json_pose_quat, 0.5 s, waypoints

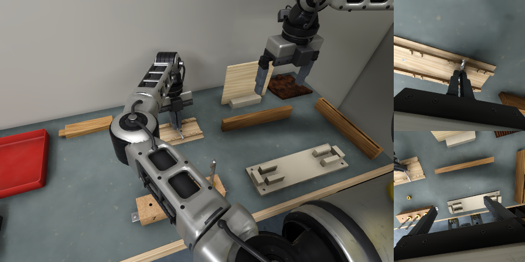R 403 -40 237, 0 0 -100, 0 -100 0, 110. L 544 195 27, -21 -1 -98, 7 -100 0, 6. Base. Camera 31 323 577, 63 -24 -74, -34 -94 3
{"right": {"position": [0.403, -0.040, 0.237], "rotation": [0.001, 1.000, -0.001, -0.001], "gripper": 0.110}, "left": {"position": [0.544, 0.195, 0.027], "rotation": [0.004, 0.994, 0.033, -0.105], "gripper": 0.006}, "base": [0.000, 0.000, 0.000]}

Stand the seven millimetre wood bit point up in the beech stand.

{"left": {"position": [0.506, 0.220, 0.075], "rotation": [0.083, 0.994, -0.067, -0.002], "gripper": 0.000}}
